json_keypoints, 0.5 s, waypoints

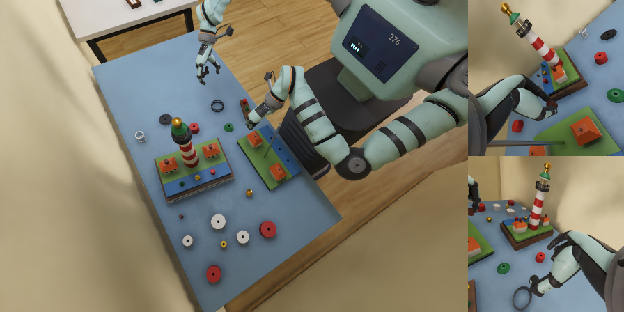R 460 -301 202, -13 42 -90, 95 30 0, 41, tips 12 3 98, 12 76 99, 5 36 62. L 430 -58 184, 2 -4 -100, -99 -15 -1, 3, tips 13 -28 105, 14 -48 106, 5 -38 53. Base. Camera 712 222 819, -24 -31 -92, -85 52 5
{"right": {"points": [474.9, -351.8, 310.2, 430.7, -310.4, 202.3, 488.6, -292.4, 202.5], "thumb": [12.5, 3.0, 98.1], "index": [12.3, 76.1, 98.6], "middle": [5.2, 36.3, 62.1]}, "left": {"points": [428.4, -53.2, 303.4, 419.3, -59.8, 183.4, 441.6, -56.5, 183.6], "thumb": [13.1, -28.1, 104.6], "index": [14.0, -48.5, 105.8], "middle": [5.2, -38.1, 52.6]}, "base": [0.0, 0.0, 0.000]}

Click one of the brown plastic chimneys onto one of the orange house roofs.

{"right": {"points": [474.7, -351.9, 310.0, 430.4, -310.6, 202.0, 488.5, -292.6, 202.2], "thumb": [12.5, 2.9, 98.1], "middle": [5.2, 36.4, 61.8]}, "left": {"points": [395.7, -45.9, 229.9, 385.9, -47.9, 109.9, 405.6, -44.7, 109.9], "thumb": [16.1, -40.1, 100.6], "index": [15.5, -36.6, 101.7], "middle": [5.2, -38.0, 52.4]}}
